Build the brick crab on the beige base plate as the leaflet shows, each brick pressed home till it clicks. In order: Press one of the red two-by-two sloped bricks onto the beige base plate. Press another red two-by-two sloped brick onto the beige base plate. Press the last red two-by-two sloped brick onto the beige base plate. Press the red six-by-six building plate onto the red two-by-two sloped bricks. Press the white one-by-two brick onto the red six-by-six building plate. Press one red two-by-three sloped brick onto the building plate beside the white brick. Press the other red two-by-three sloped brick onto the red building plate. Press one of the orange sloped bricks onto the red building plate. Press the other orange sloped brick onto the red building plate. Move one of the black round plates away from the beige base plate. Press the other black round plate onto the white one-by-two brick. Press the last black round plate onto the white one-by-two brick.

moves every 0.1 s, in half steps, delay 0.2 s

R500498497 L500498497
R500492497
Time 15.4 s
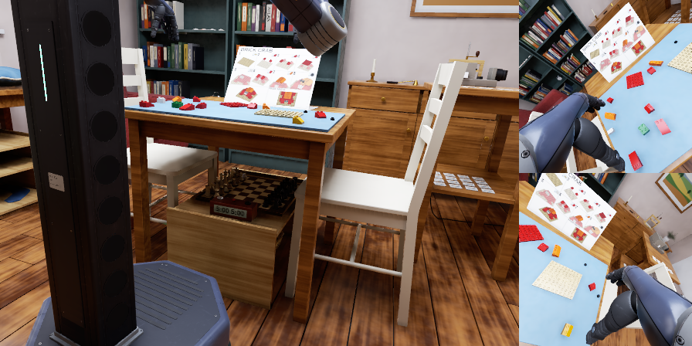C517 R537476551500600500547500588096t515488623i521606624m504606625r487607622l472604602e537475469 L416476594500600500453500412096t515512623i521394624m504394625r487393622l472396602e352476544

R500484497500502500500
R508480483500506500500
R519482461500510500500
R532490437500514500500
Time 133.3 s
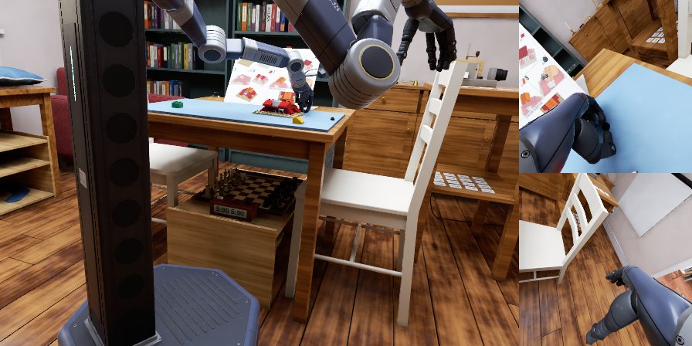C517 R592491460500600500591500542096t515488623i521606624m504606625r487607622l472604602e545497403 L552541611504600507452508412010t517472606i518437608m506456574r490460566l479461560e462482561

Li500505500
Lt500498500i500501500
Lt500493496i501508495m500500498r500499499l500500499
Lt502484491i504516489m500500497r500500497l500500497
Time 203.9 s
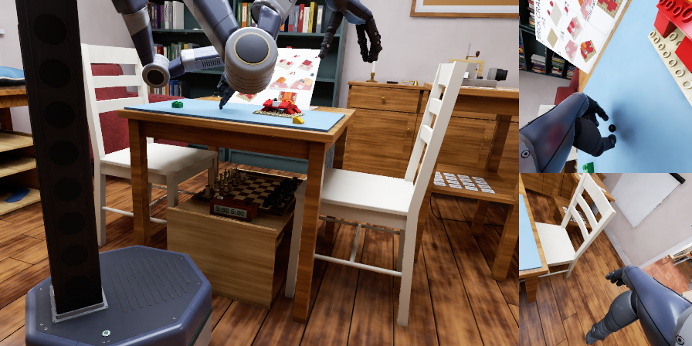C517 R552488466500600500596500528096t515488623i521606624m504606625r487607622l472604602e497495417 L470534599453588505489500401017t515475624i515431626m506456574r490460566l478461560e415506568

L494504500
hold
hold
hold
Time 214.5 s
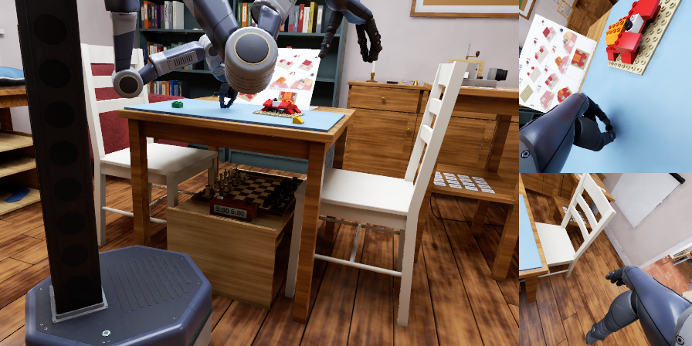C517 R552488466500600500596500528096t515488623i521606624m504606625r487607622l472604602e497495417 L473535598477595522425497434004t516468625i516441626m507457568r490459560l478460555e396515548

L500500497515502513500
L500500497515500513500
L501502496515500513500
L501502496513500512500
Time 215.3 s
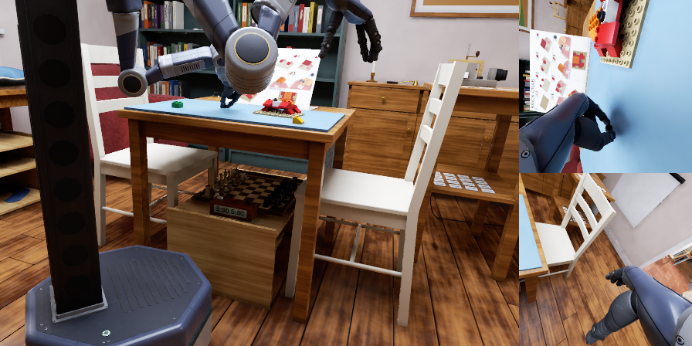C517 R552488466500600500596500528096t515488623i521606624m504606625r487607622l472604602e497495417 L473535598459581541426496433004t516468625i516441626m507457568r490459560l478460555e400514553

L503504497522500520500
L501502496519500517500
L500502497512502514500
L497500500507502507500
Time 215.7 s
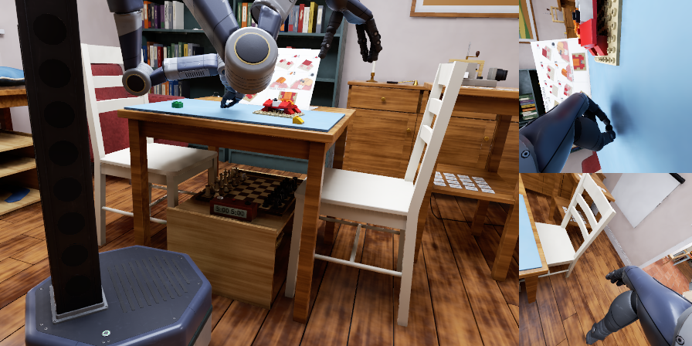C517 R552488466500600500596500528096t515488623i521606624m504606625r487607622l472604602e497495417 L473536597447564555426496433004t516468625i516441626m507457568r490459560l478460555e404513557

L497500500503500503500
hold
hold
L497504500500500500500
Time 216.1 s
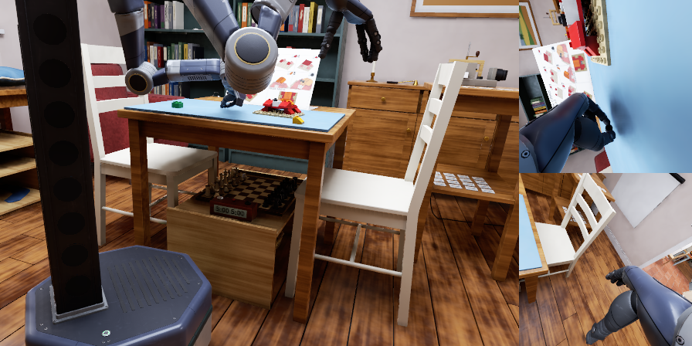C517 R552488466500600500596500528096t515488623i521606624m504606625r487607622l472604602e497495417 L473536597444559558425495434004t516468625i516441626m507457568r490459560l478460555e405512558

L497508500
L499508499
L499506499
hold
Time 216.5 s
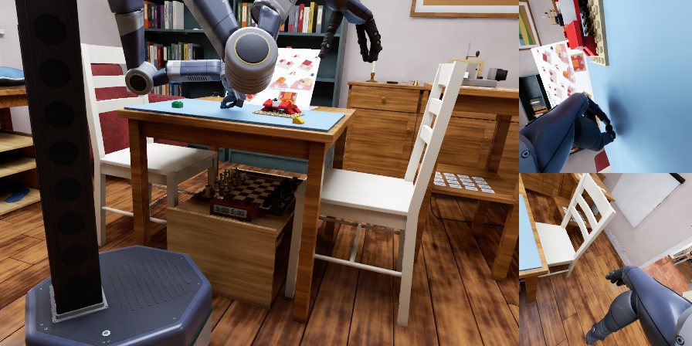C517 R552488466500600500596500528096t515488623i521606624m504606625r487607622l472604602e497495417 L473537597444559558425495434004t516468625i516441626m507457568r490459560l478460555e405512558

L497502500
hold
hold
L499502501t500497499i500502499
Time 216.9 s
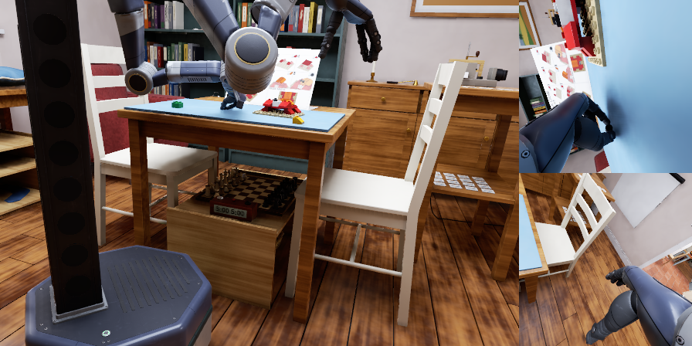C517 R552488466500600500596500528096t515488623i521606624m504606625r487607622l472604602e497495417 L473537597444559559425495434004t516468625i516441626m507457568r490459560l478460555e405512557

Lt500501500i501500500
Lt500502500i500498500
Lt500502500i500497500
Lt500503500i499495500
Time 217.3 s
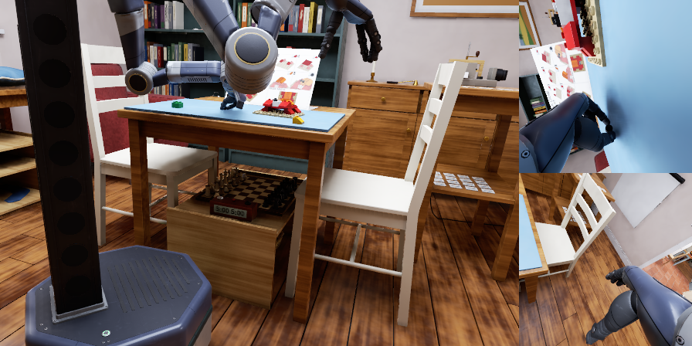C517 R552488466500600500596500528096t515488623i521606624m504606625r487607622l472604602e497495417 L473537597444559559425495433006t516470625i516441625m507457568r490459560l478460555e405512558

Lt500503499i499493500m500500502r500500501l500500501
Lt499501499i499492500r500501503l500501502
Li499493501m500499503r500501504l501501503
Lt499499500m500500502r500500504
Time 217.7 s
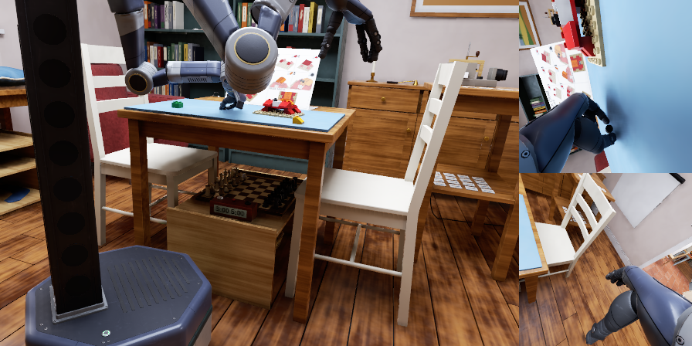C517 R552488466500600500596500528096t515488623i521606624m504606625r487607622l472604602e497495417 L473538597444559558426495433011t516473625i515438625m507457569r490459561l478460555e405512558

Lm499500502r500500502
L497500500t500499500m499500502r500500502l500500502
Lm500500502
L497494500i500499500m500500502
L499488501
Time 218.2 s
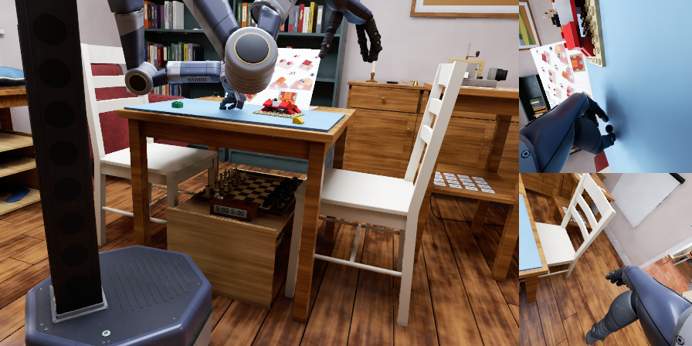C517 R552488466500600500596500528096t515488623i521606624m504606625r487607622l472604602e497495417 L473538597444559558425495434012t515472624i515433626m506457572r490460565l479461559e405512558

L499484501497500497500i500502500
L497486500490500491500i500503500
L494486503482498481500
L493484505472498472500
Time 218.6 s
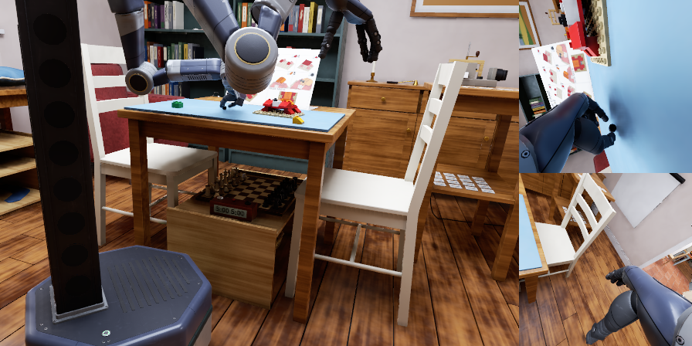C517 R552488466500600500596500528096t515488623i521606624m504606625r487607622l472604602e497495417 L473535597445561557425495434012t515472624i515433626m506457574r490460566l479461559e405512558

L492482506466500466500e474506482
L489484509463500464500
L486486512463498464500
L485488514463498464500
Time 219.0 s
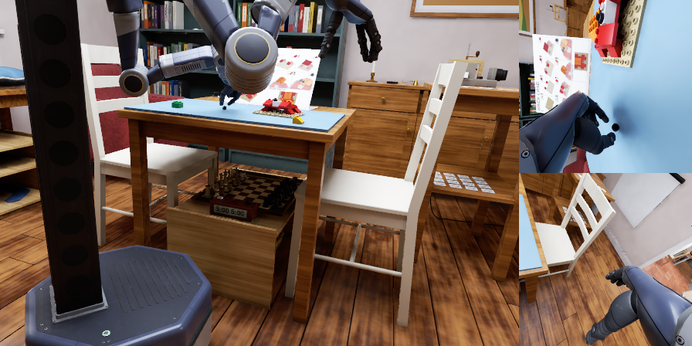C517 R552488466500600500596500528096t515488623i521606624m504606625r487607622l472604602e497495417 L473533598460582541425496434011t515472624i515435626m506457574r490460566l479461559e400514554

L485492514463498464500
L484494515463498464500
L485494514469500469500
L489496512478500477500
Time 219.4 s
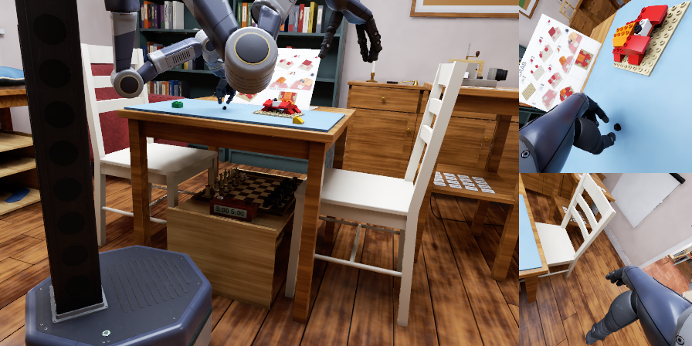C517 R552488466500600500596500528096t515488623i521606624m504606625r487607622l472604602e497495417 L471531600488599511425499434011t515472624i515435626m506457574r490460566l479461559e395515545

L493498507488500486500
L496500502495498493500
hold
L499500499500500500500
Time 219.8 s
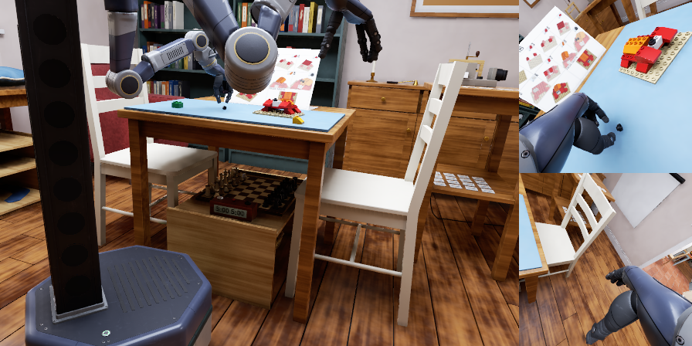C517 R552488466500600500596500528096t515488623i521606624m504606625r487607622l472604602e497495417 L470531601500600501425500434011t515472624i515435626m506457574r490460566l479461559e395516544

hold
L497502500499506501500t500496500i501506500
L496504504499514501500
L493508507499514501500t500496500i501507500
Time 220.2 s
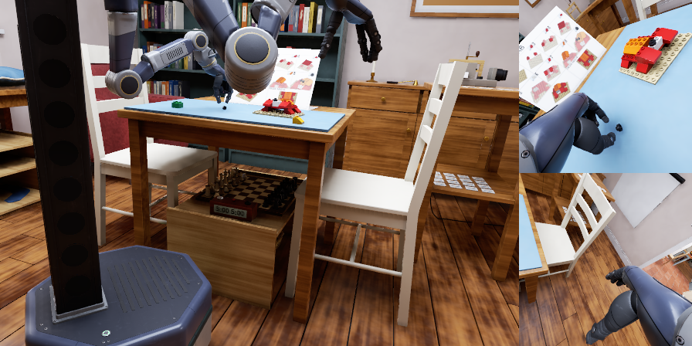C517 R552488466500600500596500528096t515488623i521606624m504606625r487607622l472604602e497495417 L470531601500600500425500434011t515472624i515435626m506457574r490460566l479461559e395516543

L493512507500508500500t500496500i501506500
L494516503t499496500i500506500
L497516500t499496500i500507499
L499512499t500496500
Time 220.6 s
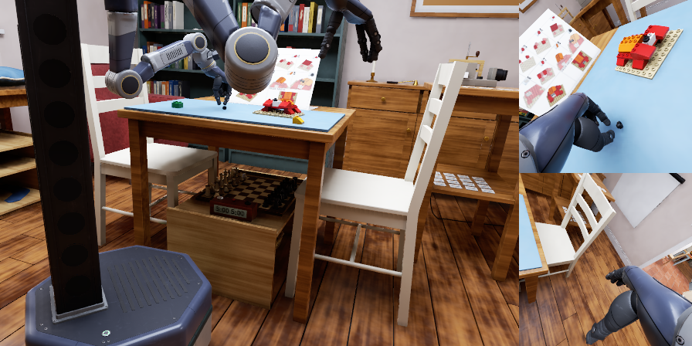C517 R552488466500600500596500528096t515488623i521606624m504606625r487607622l472604602e497495417 L469533602499600500420499440002t515466624i516443626m506457574r490460566l479461559e395516544

L499508499t500495500
L500504497t500495500i500501500
L499502499t500495500i500501500
Lt500497499i500503499
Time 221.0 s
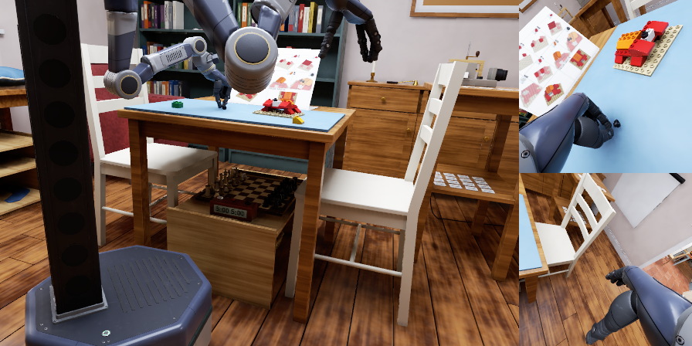C517 R552488466500600500596500528096t515488623i521606624m504606625r487607622l472604602e497495417 L469536602500600500420500440000t515462625i517448625m506457574r490460566l479461559e395516541

Lt501492497i502509497m500500499r500500499l500500499
Lt501495498i501506498m500500497r500500497l501500497
L500500497
L503500494m500500497r500500497
L504498493m500500497r500499498l500499498
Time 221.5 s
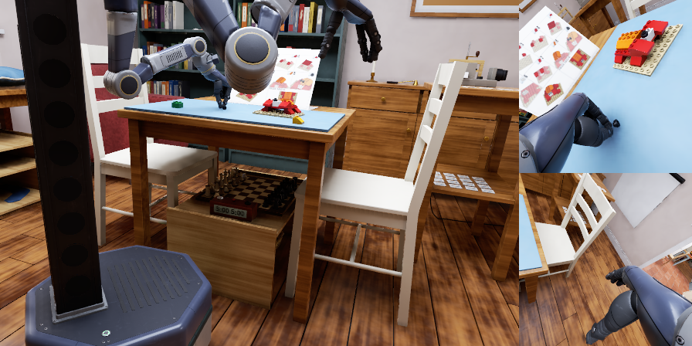C517 R552488466500600500596500528096t515488623i521606624m504606625r487607622l472604602e497495417 L469536602500600500420500440000t515460624i517449625m506457572r490460564l479461558e395516541

L503494494r500499498
L501494493t500496499
L503494494t500494498i501506498
L503494494t501488496i502512496m500500499r500499499l500500499
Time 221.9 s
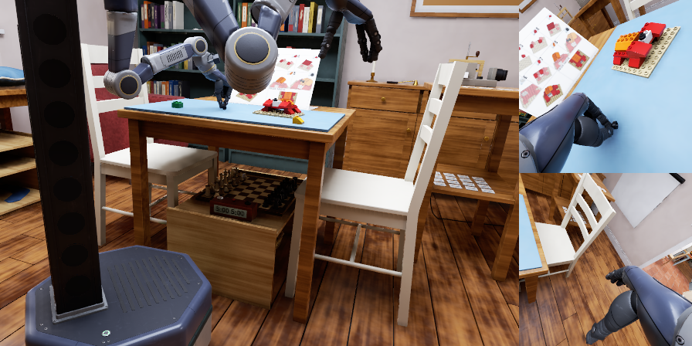C517 R552488466500600500596500528096t515488623i521606624m504606625r487607622l472604602e497495417 L470536601499600500420499440000t515460624i517449625m506456569r490459561l479460555e395516541

L503494494t502486495i503514495m500500497r500499497l500499498
L503494494
L504494493i501512495m500500497r499499497l500499498
L504490493t500493498i497504498m500499499r499500499
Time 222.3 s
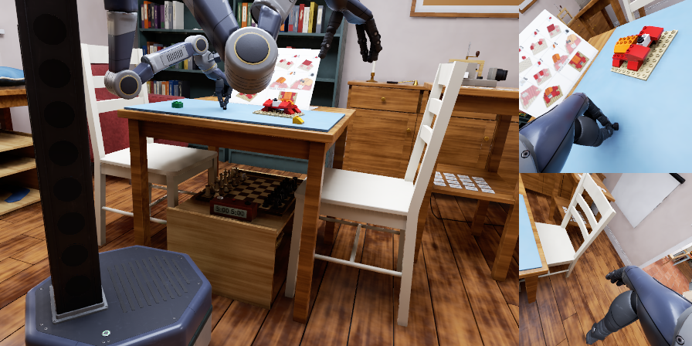C517 R552488466500600500596500528096t515488623i521606624m504606625r487607622l472604602e497495417 L471535599500600500420499440000t515460624i519451625m506456567r490458559l478459554e395516541

L503482494t500494499i497502499m500500502r500501502l501501501
L503474494t501494499m500500504r500501504l501501503
L504468493t502484495i502514495m500500502r500500501l501500501
L503472494m500499498r500499498l500499499
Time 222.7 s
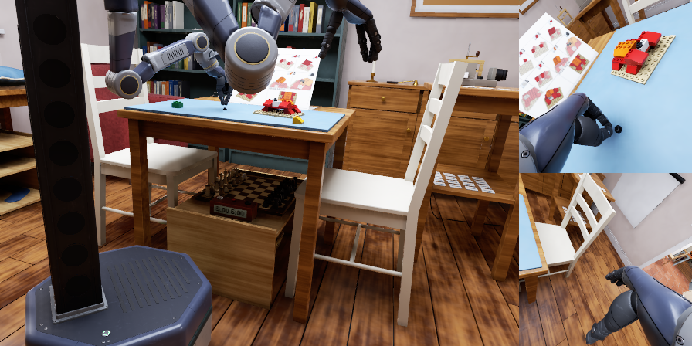C517 R552488466500600500596500528096t515488623i521606624m504606625r487607622l472604602e497495417 L472532598499600500420500440000t514460625i517449625m506456566r490459559l479460553e395516543

L500486497t502494498i501506498m500500497
Lt502499499i500499500m500500499r500500499
Li500498500m500501504r500501503l500501503
Lt501498499m500500506r500501505l500502504
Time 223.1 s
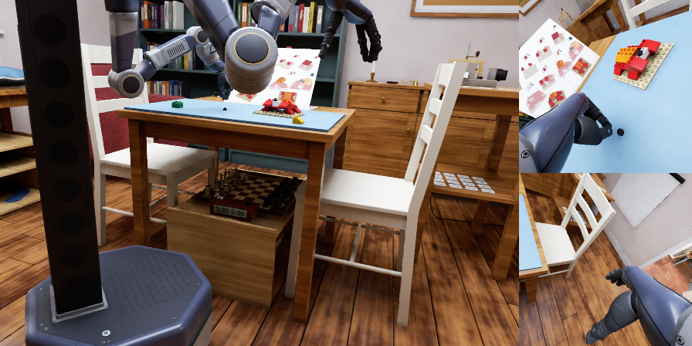C517 R552488466500600500596500528096t515488623i521606624m504606625r487607622l472604602e497495417 L473527597500600500420500440000t514461625i517450625m506456566r490458558l479459553e395515546

Lt501496499m500500506r500501505l501502505
Li500499500r500501504
Lm500500502
Ll500500501
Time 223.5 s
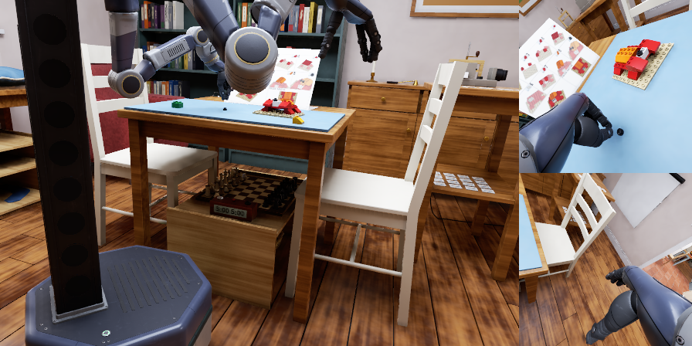C517 R552488466500600500596500528096t515488623i521606624m504606625r487607622l472604602e497495417 L473527597500600500420499440000t514461625i517450625m506456572r490459563l479461558e395515546

Li500498500m500500501
hold
hold
Lt501497499
hold
hold
Lt501496499
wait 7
Lt501497499
hold
Li500498500
Lt501496499
hold
hold
hold
hold
Li500498500
hold
Lt501497499
hold
hold
Lt501496499
Lm500500499
Ll500500499
Lr500500499
hold
Li500498500
hold
hold
hold
Lt500497499
hold
hold
Lt501497499
hold
Lt501496499
hold
hold
hold
hold
hold
Lt501497499i500498500
hold
hold
hold
Lm500500499
hold
hold
Lr500499499
hold
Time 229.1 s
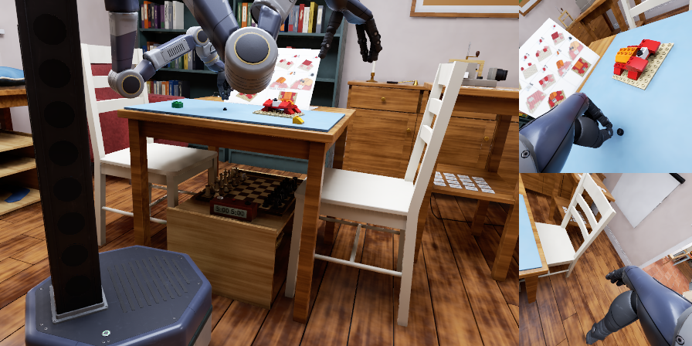C517 R552488466500600500596500528096t515488623i521606624m504606625r487607622l472604602e497495417 L473527597500600500420499440000t514461624i518450625m506456572r490459564l478461558e395515546

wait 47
Li500497501
Lt500507501i499485503
Lt500524503i498466503m500500501r500500501
Lt500539502i498456500m500500502r500500502
Lt501541498i499458496l500500501
Lt501530496m500500502l500500502
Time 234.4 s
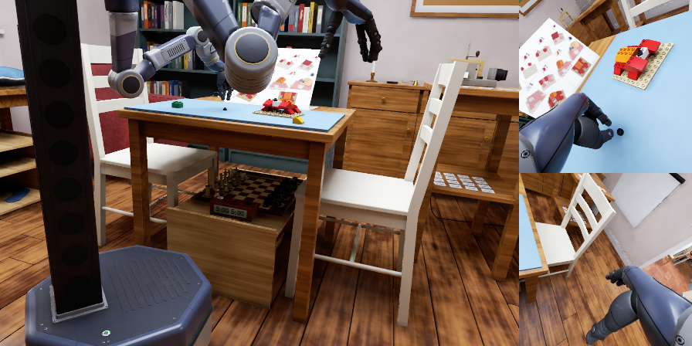C517 R552488466500600500596500528096t515488623i521606624m504606625r487607622l472604602e497495417 L472527597500600500420499440006t514468626i517438628m506456572r490459564l478461558e395515546

Lt501518495i500483495r500501501
Lt500509498
Lt500503499
hold
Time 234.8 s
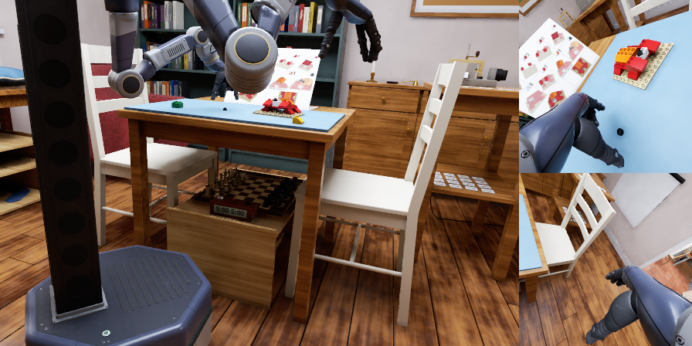C517 R552488466500600500596500528096t515488623i521606624m504606625r487607622l472604602e497495417 L473527597500600500420499440069t515512623i516400625m506456574r490460566l478461560e395515546

Lt500492502i499506501
Lt500484502i499511501
L499502499t500484500i499510500
L499506499501502499500t500488496
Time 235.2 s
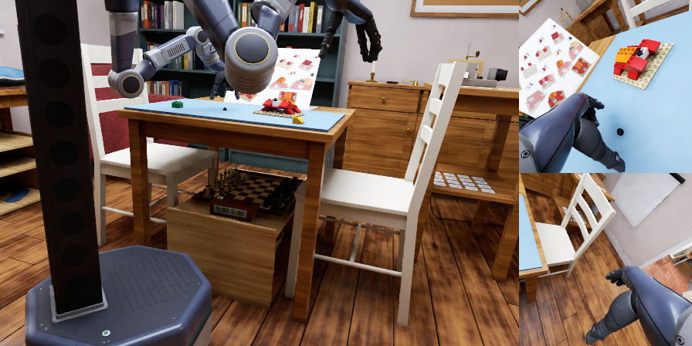C517 R552488466500600500596500528096t515488623i521606624m504606625r487607622l472604602e497495417 L472527597500600500420499440069t515512623i516400625m506456574r490460566l478461560e395515546

L499506499503504497500t500491491i500506491
L496506499t501489484i500510485
L496506499501504499500t501490486i501511483
L499508499501504496500t501489490i501509489
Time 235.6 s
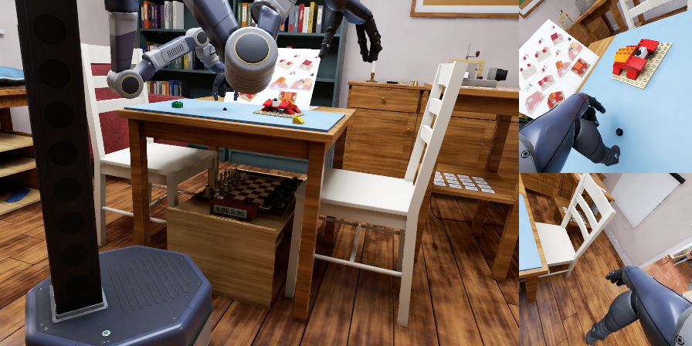C517 R552488466500600500596500528096t515488623i521606624m504606625r487607622l472604602e497495417 L473529597500600501419501441044t515493621i515412624m506456574r490460566l478461560e395516545

L499508499t500496496i501503495
L497506497501502499500t500496499i500503499
L497506497501504499500t500499500
L497506497503504497500t500501500
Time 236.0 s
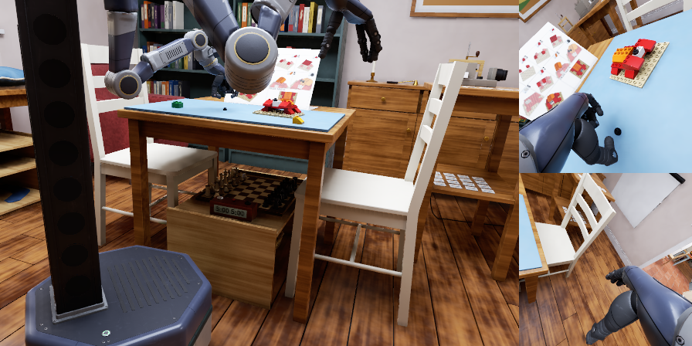C517 R552488466500600500596500528096t515488623i521606624m504606625r487607622l472604602e497495417 L472530597502600501418503443026t516481607i516424608m506456574r490460566l478461560e395516541

L497506500503504497500t500501500i500501500
L497506500t500497499i500504499m500500498r500499498l501499498
L499508499501504499500t500501500i500501500m500500499r500499500l501500500
L499508499501504496500t500498500i500503500r500500499l501500499
